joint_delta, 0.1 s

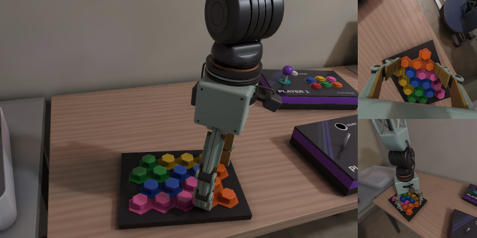R joints -7 48 118 0 14 139, 697 85 40, 0 0 -100, -75 66 0, 123. Torso joints 178. Base. Camera 308 323 491, 77 -30 -57, -32 -94 6

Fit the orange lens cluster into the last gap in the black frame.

R500488503500509500499 B500500500
